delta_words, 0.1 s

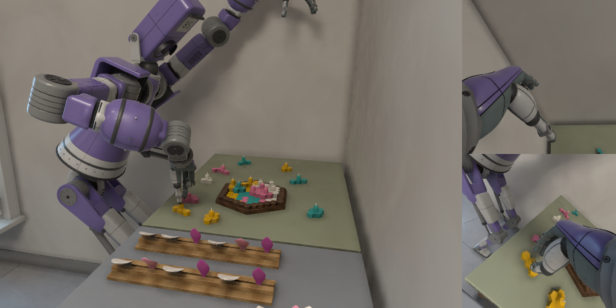R -142 397 956, 0 100 0, 4 0 100, 22, tips 15 28 125, 24 66 126, 6 66 126, -10 40 66. L 248 -149 1391, 20 95 -23, -97 18 -14, 96, tips 15 12 123, 21 -106 124, 4 -106 125, -13 -107 122. Base. Camera 1251, 0 27 96, 100 -1 0

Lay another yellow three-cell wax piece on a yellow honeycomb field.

R down 12 close 13t500507500i500493500m500494500r500500500 L right 0
